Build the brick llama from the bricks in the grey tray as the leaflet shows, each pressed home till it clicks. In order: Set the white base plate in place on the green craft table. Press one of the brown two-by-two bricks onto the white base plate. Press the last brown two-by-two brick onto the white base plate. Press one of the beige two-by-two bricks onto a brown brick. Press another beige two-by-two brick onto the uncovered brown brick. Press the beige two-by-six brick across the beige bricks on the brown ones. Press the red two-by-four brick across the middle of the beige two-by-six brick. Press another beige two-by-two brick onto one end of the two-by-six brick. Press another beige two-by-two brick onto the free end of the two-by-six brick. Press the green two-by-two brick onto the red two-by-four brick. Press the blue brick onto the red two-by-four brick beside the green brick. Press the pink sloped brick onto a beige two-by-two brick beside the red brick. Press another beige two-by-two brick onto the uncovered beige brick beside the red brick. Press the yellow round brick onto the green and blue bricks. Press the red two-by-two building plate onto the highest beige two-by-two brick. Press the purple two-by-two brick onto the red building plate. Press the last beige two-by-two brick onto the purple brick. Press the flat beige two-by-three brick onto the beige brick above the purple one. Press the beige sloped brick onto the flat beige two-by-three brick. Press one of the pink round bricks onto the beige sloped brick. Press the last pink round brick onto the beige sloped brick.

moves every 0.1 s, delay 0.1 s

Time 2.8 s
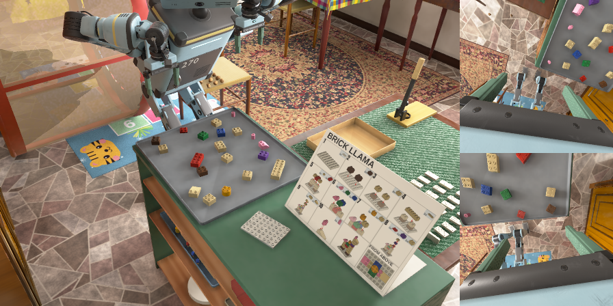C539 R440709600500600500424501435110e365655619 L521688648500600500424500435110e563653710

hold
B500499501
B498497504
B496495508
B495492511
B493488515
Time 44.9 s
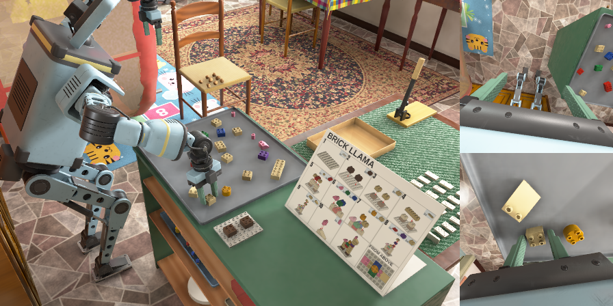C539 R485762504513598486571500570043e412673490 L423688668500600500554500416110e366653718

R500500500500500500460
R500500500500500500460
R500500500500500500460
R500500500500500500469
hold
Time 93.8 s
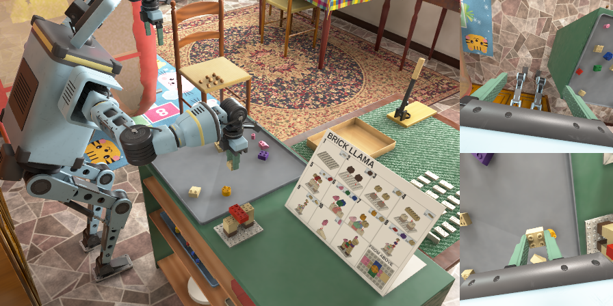C539 R505742524500600499549499413030e435696496 L424688668500600500554500416110e368653718

R497494447500498500500
R497494447500498500500e486493492
R498494447500498500500
R498494447
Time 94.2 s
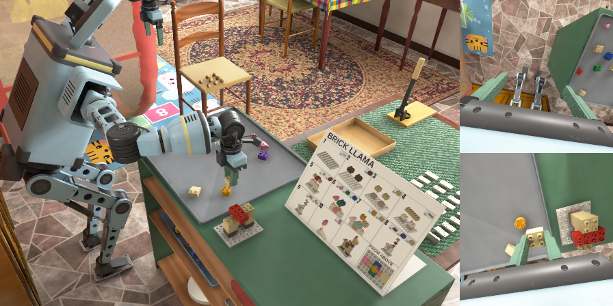C539 R503740501500600500551500414030e428690492 L424688668500600500554500416110e368653718

R497495447499498500500
R497498448
R498503453500499500500
R499509461500499500500
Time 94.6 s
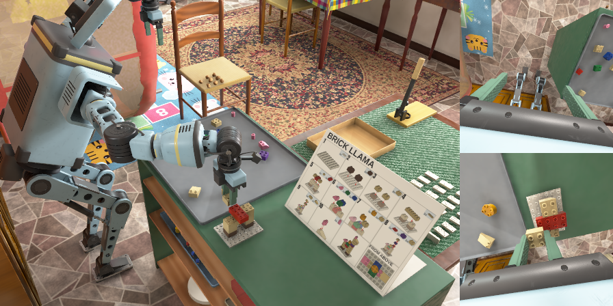C539 R502738478500600500553500415030e426689491 L424688668500600500554500416110e368653718

R499515476
R500516490
R500510498
hold
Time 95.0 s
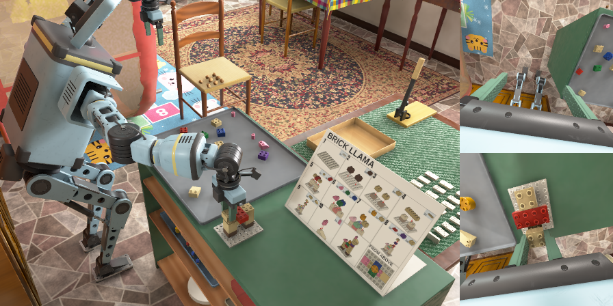C539 R501744469500600499554500416030e428691492 L424688668500600500554500416110e368653718

R500500500
hold
R500500500500499500500
hold
hold
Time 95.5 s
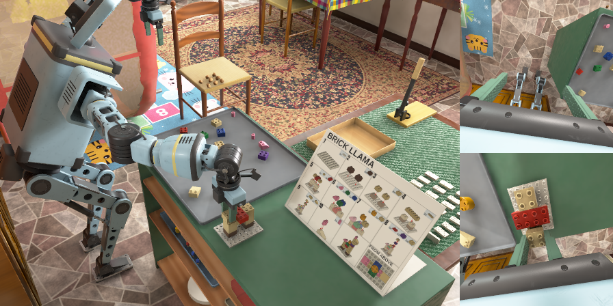C539 R501744469500600499555499416030e428691492 L424688668500600500554500416110e368653718

hold
R502503502
R504505503
R503506503
R501504501
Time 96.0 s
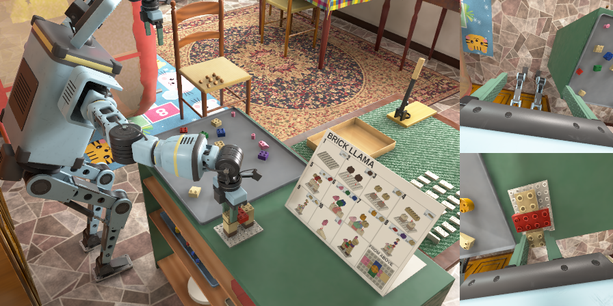C539 R502746469500600499555499416030e428692492 L424688668500600500554500416110e368653718

R500503500
R500504500
R500510500
R500516500
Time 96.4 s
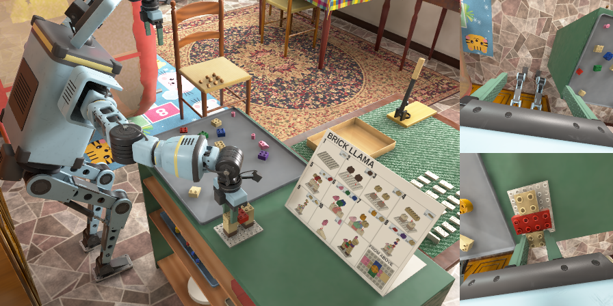C539 R502747469500600499555499416030e428692492 L424688668500600500554500416110e368653718

R500514500
R500514500
hold
hold
R500507500
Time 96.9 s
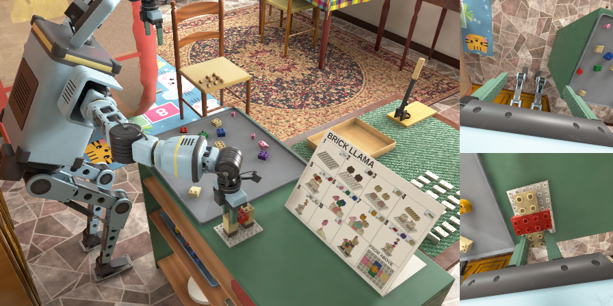C539 R502747469501600499555499416030e428692492 L424688668500600500554500416110e368653718

R500501500500500501513
R500500500
hold
hold
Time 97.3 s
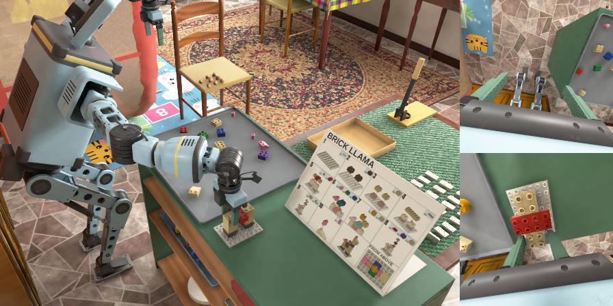C539 R502748469500600499554499416043e428692492 L424688667500600500554500416110e368653718

R500498501
R500489501
R499480504
R495480519500499500500
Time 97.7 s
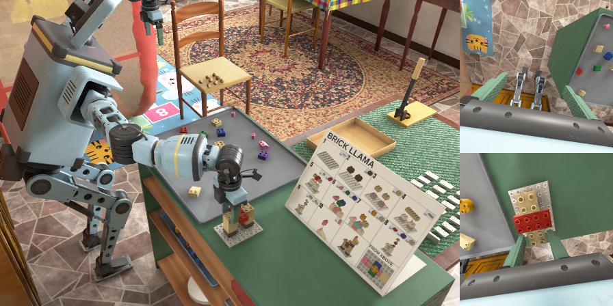C539 R502744470500600499554499416043e428691492 L424688667500600500554500416110e368653718

R492486536500497500500
R489495547500496500500
R488502552500496500500e485494493
R487505553500496500500
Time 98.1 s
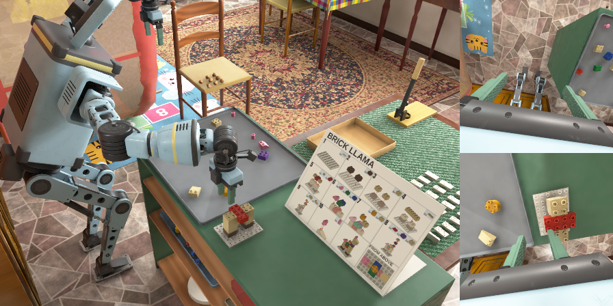C539 R498740489500600499559499419043e421686489 L424688668500600500554500416110e368652718

R488506553500496500500
R487506554501496501500
R488506554501496501500
R488506553500497500500
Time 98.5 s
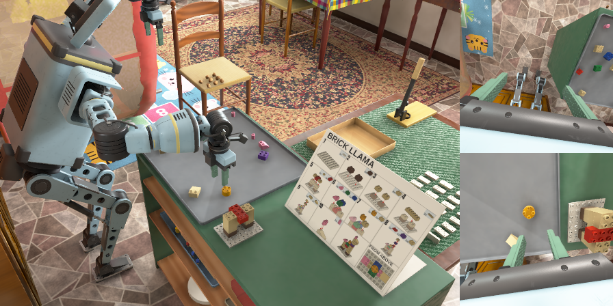C539 R494742510500600499563499422043e419685488 L424688668500600500554500416110e368652718

R488506553500497500500
R488506553501496501500
R488505553501496501500
R489505552500496500500
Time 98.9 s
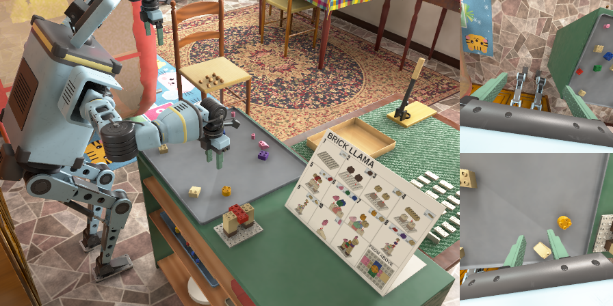C539 R489745533500600499567499426043e424688490 L424688668500600500554500416110e368652718

R488506552500496500500
R488506553501496500500
R489506553501496500500
R489506552500496500500
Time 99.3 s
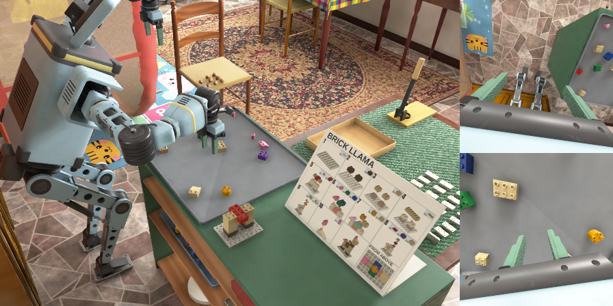C539 R483747560500600499572499431043e438698498 L424688668500600500554500416110e368652718

R488505552500496501500e531525529
R488505553500497501500e531523534
R489506553500497500500
R489508549501496500500
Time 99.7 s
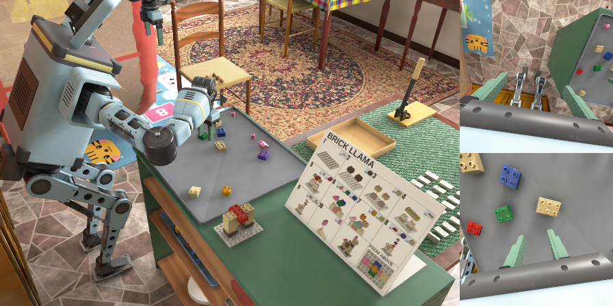C539 R479749580500600499575500434043e448706509 L424688667500600500554500416110e368652718

R490508542501496500500
R493510530
R497511517500499500500
R499508507
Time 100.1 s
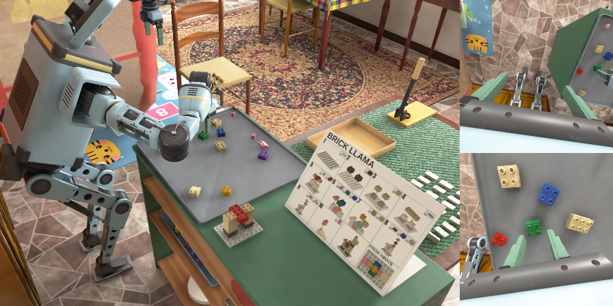C539 R475753597500600499578500437043e457714523 L424688668500600500554500416110e368652718

hold
hold
hold
R500507500
R500514500
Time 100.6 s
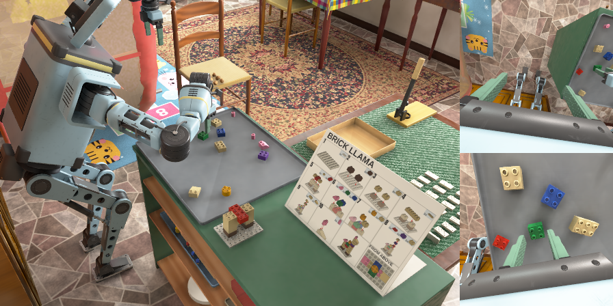C539 R475755598500600499578500438043e458716525 L424688668500600500554500416110e368652718

R500516499501500500500
R500513499
R500509500
R500505500
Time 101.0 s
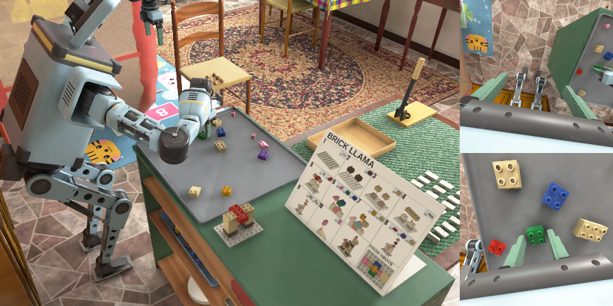C539 R475761597500600500578500438043e456718523 L424688667500600500554500416110e368652718

hold
R500501500
R500500500500500500460
R500500500500500500460
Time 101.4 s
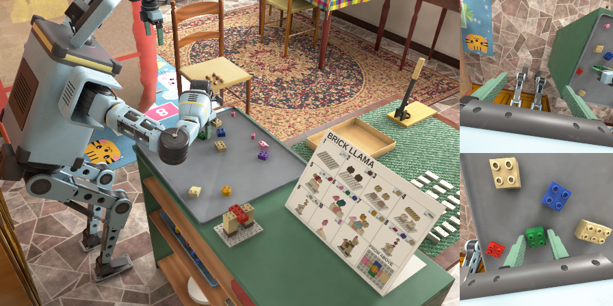C539 R475762597500600500578500438040e456718523 L424688668500600500554500416110e368652718

R500500501500500500467
hold
R500500500
hold
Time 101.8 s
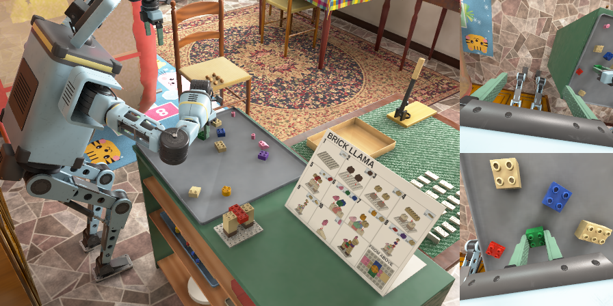C539 R475762598500600500578500438030e456718524 L424688668500600500554500416110e368652718

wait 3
R500490500
R501479497
R504474485500501500500
R508476470500502500500
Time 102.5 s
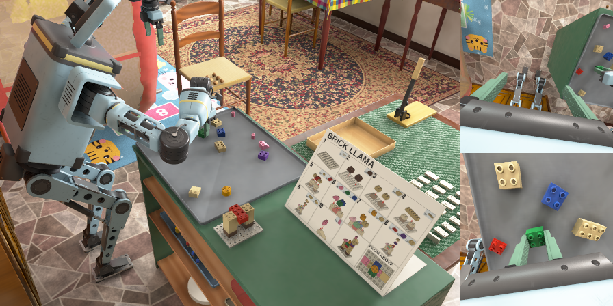C539 R475756596500600500578500438030e456715522 L424688668500600500554500416110e368652718

R511482458500503500500
R513489452499504500500
R514492450499504500500
R514493450500504500500
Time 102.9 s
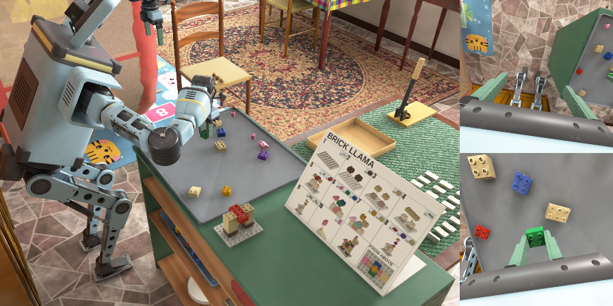C539 R480750580500600500575500434030e450708511 L424688667500600500554500416110e368652718

R513493450500504500500
R513494449499504500500
R514493449499504500500
R514493450500504500500e476483482
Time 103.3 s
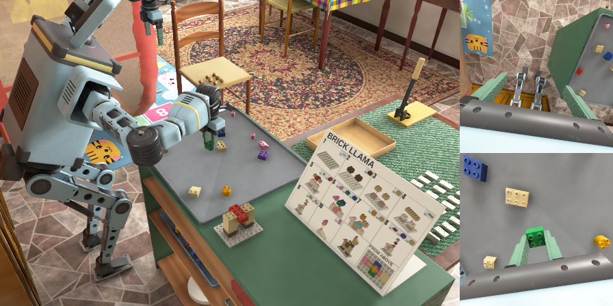C539 R485747558500600500571500430030e437698498 L424688668500600500554500416110e368652718

R514494450500504500500
R514493450500504500500
R514494449499504500500
R514494450499504500500
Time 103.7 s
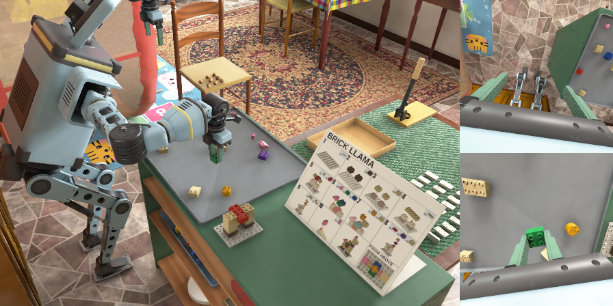C539 R492743533500600500566500425030e426690491 L424688668500600500554500416110e368653718

R514493450500504499500
R514493450500504499500
R514493449500504500500
R514494449499504500500
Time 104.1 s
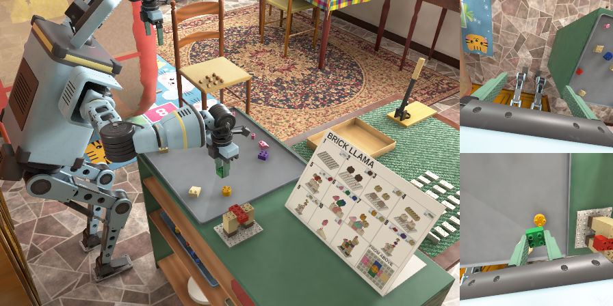C539 R497741513500600500562500421030e423688490 L424688668500600500554500416110e368652718

R515494450499504500500
R515494451499504500500
R513496455499503499500
R511498460500503499500
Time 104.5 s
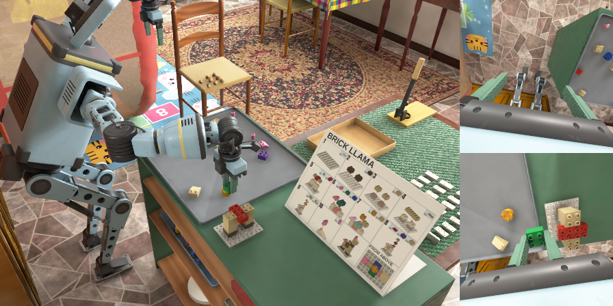C539 R504738488500600500557500418030e428690492 L424688668500600500554500416110e368652718

R508503472
R505507484499501500500
R503505493
hold
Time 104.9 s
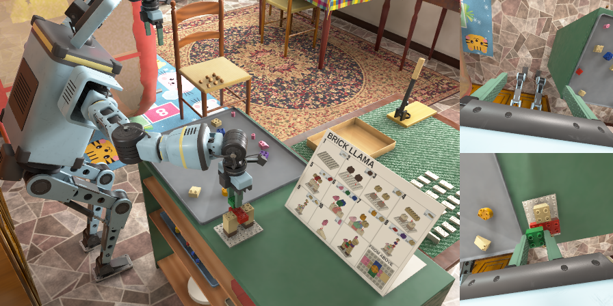C539 R506739477500600500555500416030e431692494 L424688667500600500554500416110e368652718

hold
hold
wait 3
R501503500501500500500
R501506501
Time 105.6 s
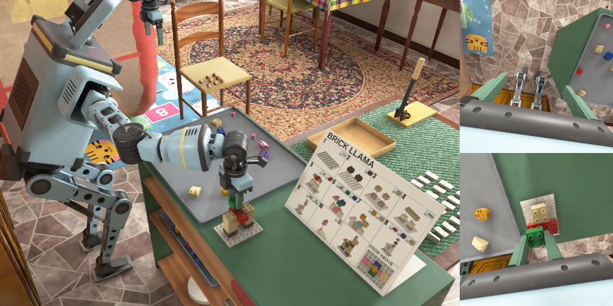C539 R507740477500600500555499416030e432693494 L424688668500600500554500416110e368652718

R500506501
R500504500
R500503500
R500505500500500501500
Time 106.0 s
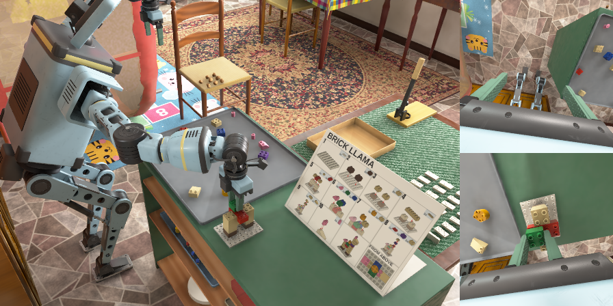C539 R507741477501600500555500416030e431693494 L424688668500600500554500416110e368652718

R500510500
R500516500
R500514500
hold
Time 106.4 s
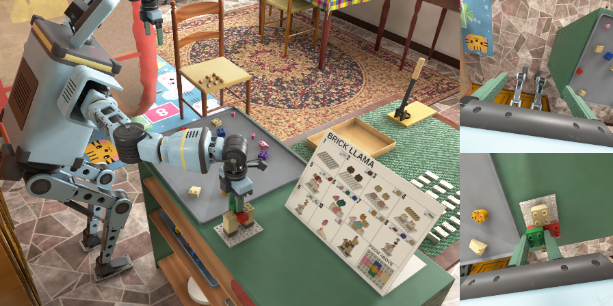C539 R507743477501600499554499416030e431693494 L423688668500600499554499416110e368652718

hold
hold
R500507500
R500501500501500501513
R500500499
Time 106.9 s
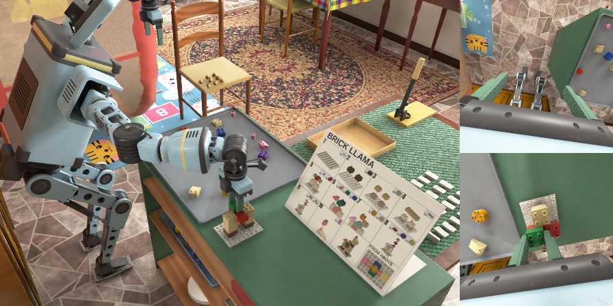C539 R507743477500600499554499416031e431693494 L424688668500600500554500416110e368653718

hold
R500499501
R500497501
R500489500
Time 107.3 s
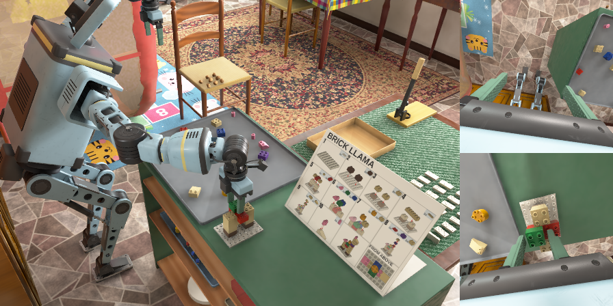C539 R507742477500600500554500416043e431693494 L424688668500600500554500416110e368652718

R499481503
R498481517500502500500
R496485533501503499500e490496494
R494494545501504498500
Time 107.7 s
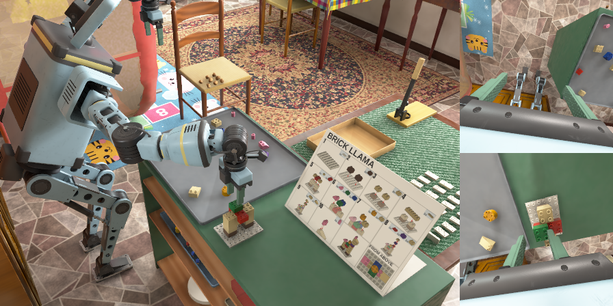C539 R506735485501600501552500415043e430692493 L424688668500600500554500416110e368652718

R494502551501505498500
R493507553501505499500
R493508554502504499500
R494509553502504498500
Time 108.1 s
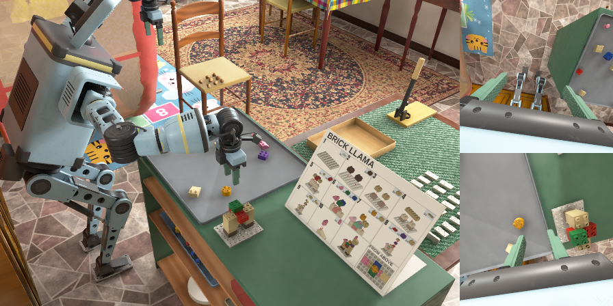C539 R503737507504600502546500411043e426690491 L424688668500600500554500416110e368652718

R494509553502505498500
R494509553501505498500
R494508553501504498500
R494508552502504498500
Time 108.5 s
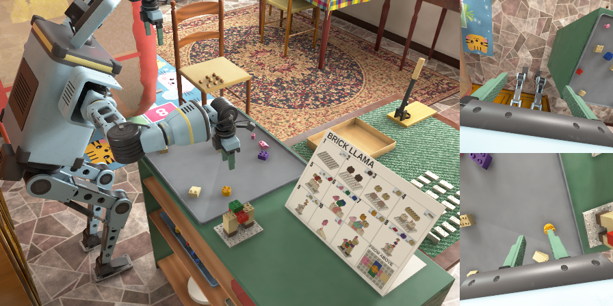C539 R501740531508600503540499408043e429692493 L424688668500600500554500416110e368652718

R494508552502505498500
R494508552501505498500
R494508552501504498500
R494508553501504498500
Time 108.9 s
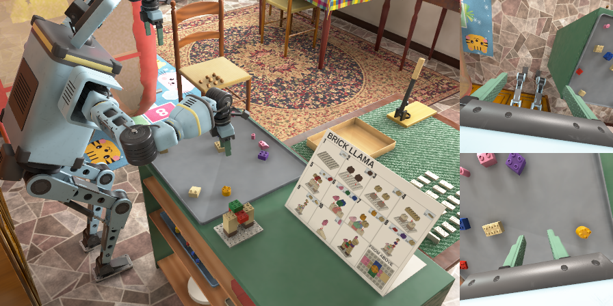C539 R499743551511599503534500406043e435696496 L424688668500600500554500416110e368652718

R494507552501505498500
R494508552501505498500e526518527
R494508552501505498500e526518531
R494507552501504498500
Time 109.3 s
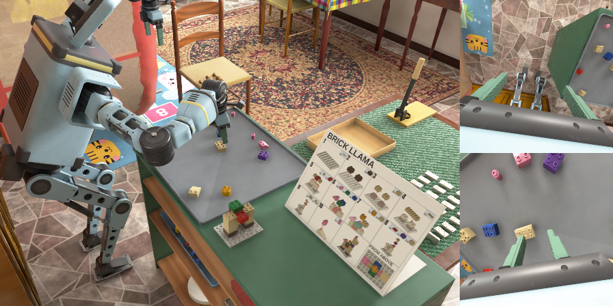C539 R496747577514599503527499404043e449707510 L424688668500600500554500416110e368653718

R494509552501504498500
R495509548501504498500
R495510541501504498500
R497512528
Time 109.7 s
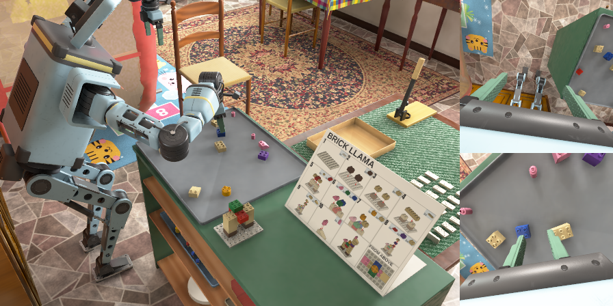C539 R494751596517598503521500402043e457714522 L424688668500600500554500416110e368653718

R498512516500502499500
R499508507
hold
hold
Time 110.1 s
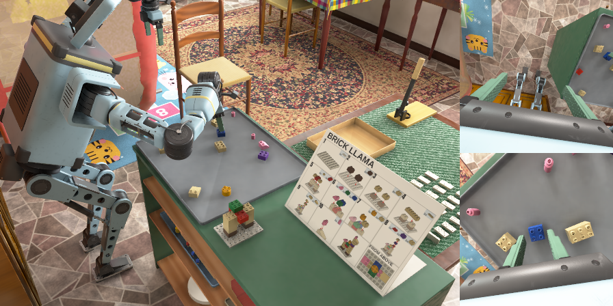C539 R494755603518598503519499402043e460717530 L424688668500600500554500416110e368653718

hold
R500507500
R500513500500499500500
R501515500
R501513500
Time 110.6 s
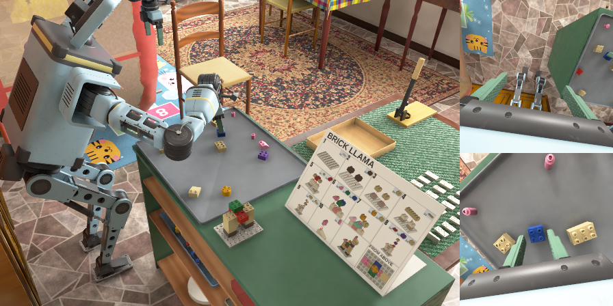C539 R493757603518598503519499402043e459718529 L424688668500600500554500416110e368653718

R500509500
R500505500
hold
R500501500
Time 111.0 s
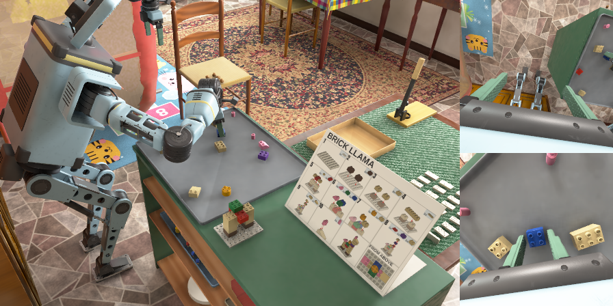C539 R494762603518598503520499402043e459720529 L424688668500600500554500416110e368653718

R500500500500500500460
R500500500500500500460
R500500500500500500463
hold
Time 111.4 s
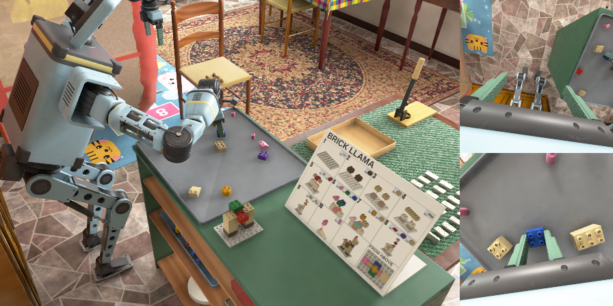C539 R494762603518598503520499402031e459720529 L424688668500600500554500416110e368653718

hold
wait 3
R500489500
R500478497500501500500
R502473486500504500500e499485490
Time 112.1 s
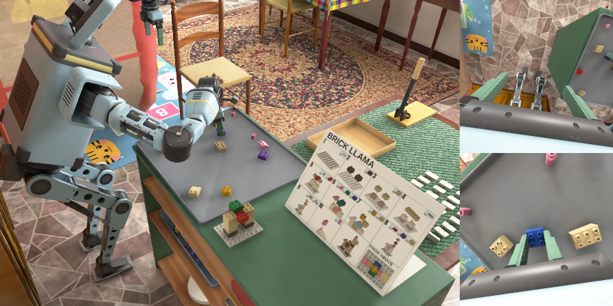C539 R494757602519598503519500402030e459719529 L424688668500600500554500416110e368653718

R504473471500508500500
R506479459500511500500
R507486451500513500500
R508490447500513500500
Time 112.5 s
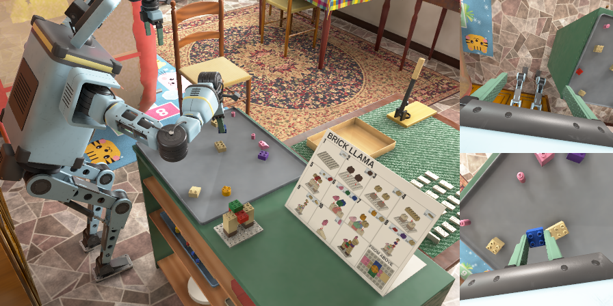C539 R496748586519598500504500400030e454711517 L424688668500600500554500416110e368653718

R508491447500513500500
R508491448500514500500
R508491448500514500500
R508491448499513500500
